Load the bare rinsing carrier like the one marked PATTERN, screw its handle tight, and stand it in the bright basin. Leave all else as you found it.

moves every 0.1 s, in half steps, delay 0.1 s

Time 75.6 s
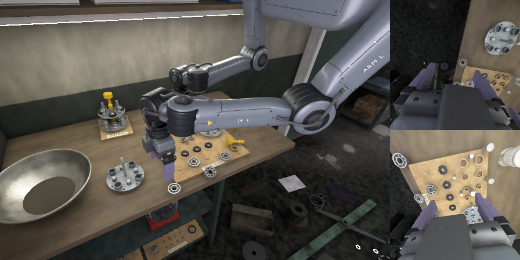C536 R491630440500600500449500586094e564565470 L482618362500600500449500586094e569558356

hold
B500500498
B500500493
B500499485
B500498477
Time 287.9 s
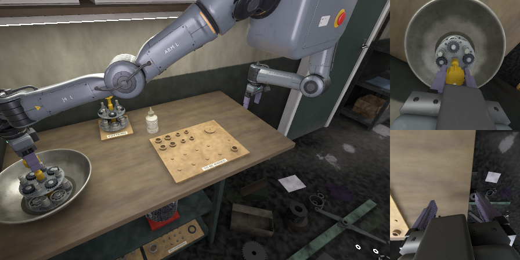C536 R590652526500600500576500565094e632587459 L375631370500600500579500439040e460553379

L503508500
hold
hold
hold
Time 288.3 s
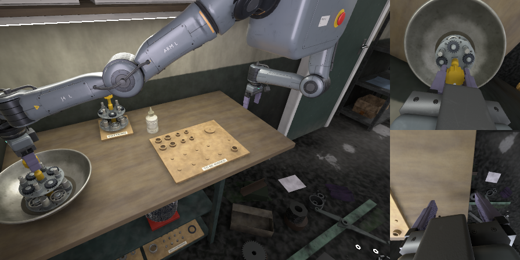C536 R590652526500600500576500565094e632587459 L374631370501600500579499439040e459552379

L501484499500500500500
hold
L497486497
hold
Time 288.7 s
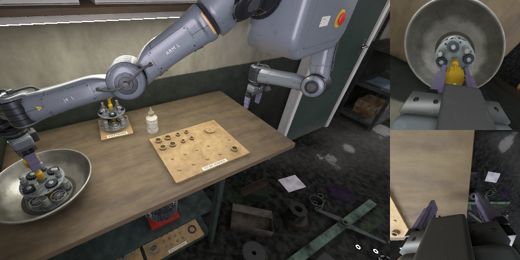C536 R591652527500600500576500565094e632587459 L375631370500600500579500439040e460553379

hold
hold
L496482499500500500500
hold
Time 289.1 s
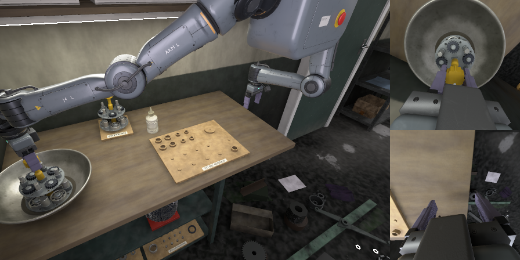C536 R591652526500600500576500565094e632587459 L375631370500600500579500439040e460553379

hold
hold
L496480499500500500500
hold
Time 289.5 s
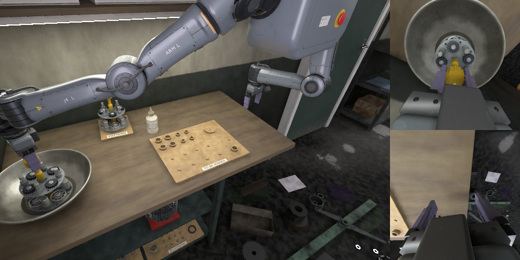C536 R591652526500600500576500565094e632587459 L375631370500600500579500439040e460554379

hold
L491482497
hold
L493498499500500500522
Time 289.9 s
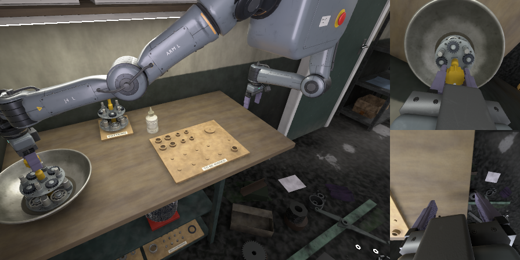C536 R591652526500600500576500565094e632587459 L375630370500600500579500439040e461554379

hold
hold
L500496500
hold
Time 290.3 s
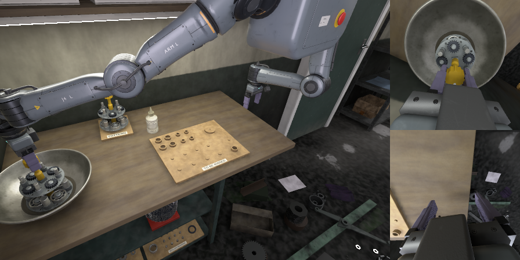C536 R590652526500600500576500565094e632587459 L374630370500600500579500439044e460553379

hold
hold
hold
L499494501
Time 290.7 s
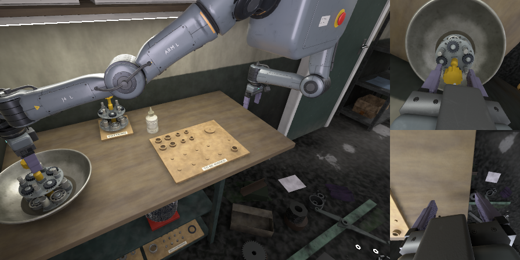C536 R590652526500600500576500565094e631587458 L374630370500600500579500439062e460553379

L493478499
L492462500
L494448500500500503500
L503434503499500507500
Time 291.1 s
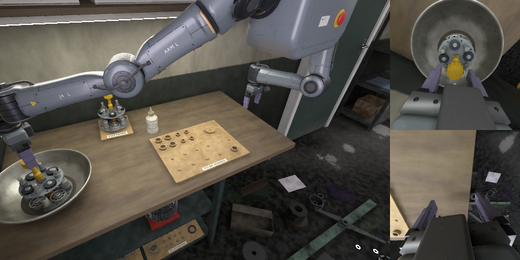C536 R590652526500600500576500565094e632587459 L373624370499600500579501439062e460553379

L516420504498500514500
L531420505498500517500
L547438506498500517500
L560462510496500516500
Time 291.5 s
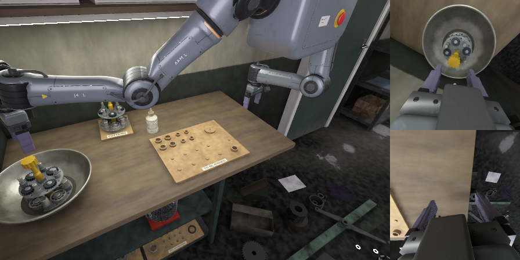C536 R590652526500600500576500565094e632587459 L377607371488599498578509439062e467563384

L574486512498500514500
L574500512499500510500
L560502510499500507500
L538500506499500504500
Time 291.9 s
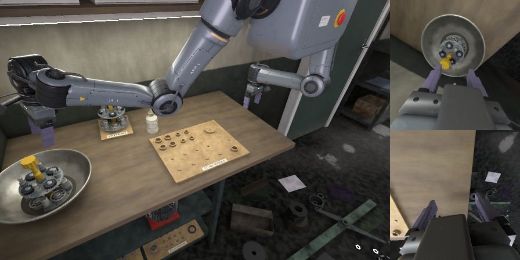C536 R590652526500600500576500565094e632587459 L393604373478597496577516439062e481576396

hold
Le507504498
hold
hold
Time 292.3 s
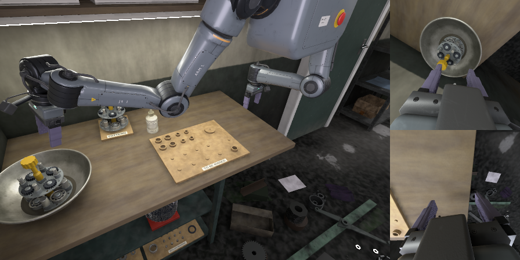C536 R590652526500600500576500565094e632587459 L396604374476597496577516439062e486579398

L501500501
hold
hold
hold
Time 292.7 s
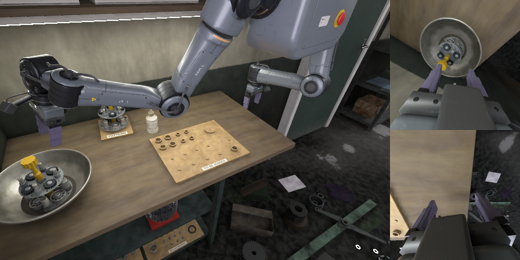C536 R590652526500600500576500565094e632587459 L396604374477597496577516439062e487579398

hold
hold
hold
hold
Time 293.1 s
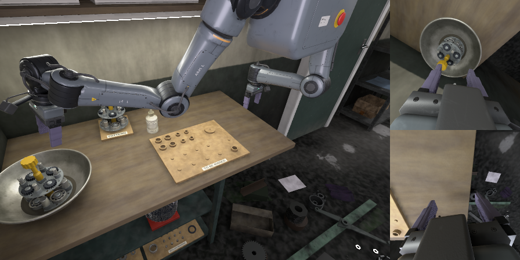C536 R590652526500600500576500565094e632587459 L396604374477597496577516439062e487579398

done
